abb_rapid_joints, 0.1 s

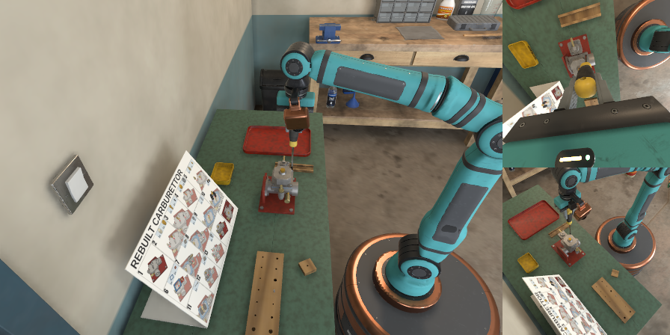R joints -4 -7 89 0 98 -100, 573 34 292, 0 0 -100, -97 -24 0, 31. Camera 338 846 871, 33 -67 -66, -91 -41 -4
MoveAbsJ [-3.9,-6.8,88.7,0.0,98.0,-100.2], vmax, fine, tool0;
g_MoveTo 30.9;

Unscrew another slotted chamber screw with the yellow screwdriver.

MoveAbsJ [-3.8,-6.6,88.5,0.0,98.0,-68.1], vmax, fine, tool0;
g_MoveTo 21.6;
